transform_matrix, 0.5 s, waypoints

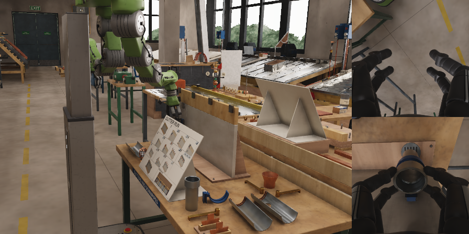R 463 224 174, 13 -1 -99, 0 100 -1, 44, tips 18 -30 146, 18 30 146, -18 29 146, -18 -29 145. L 32 589 345, -1 0 -100, -82 57 0, 66, tips 19 41 146, 18 -41 146, -18 -40 147, -18 41 147. Base. Camera -281 -1626 647, 37 90 -22, 93 -37 2
right matrix: -0.992 -0.005 0.127 0.463 -0.006 1.000 -0.012 0.224 -0.127 -0.013 -0.992 0.174; gripper: 0.044; thumb: 0.018 -0.030 0.146; index: 0.018 0.030 0.146; middle: -0.018 0.029 0.146; ring: -0.018 -0.029 0.145
left matrix: -0.572 -0.820 -0.005 0.032 -0.820 0.572 -0.003 0.589 0.005 0.003 -1.000 0.345; gripper: 0.066; thumb: 0.019 0.041 0.146; index: 0.018 -0.041 0.146; middle: -0.018 -0.040 0.147; ring: -0.018 0.041 0.147
base: 0.000 0.000 0.000

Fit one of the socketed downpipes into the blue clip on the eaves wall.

right matrix: -0.991 -0.006 0.131 0.463 -0.007 1.000 -0.007 0.224 -0.131 -0.007 -0.991 0.165; gripper: 0.029; thumb: 0.018 -0.014 0.142; index: 0.019 0.006 0.138; middle: -0.017 0.007 0.139; ring: -0.017 -0.005 0.138
left gripper: 0.065
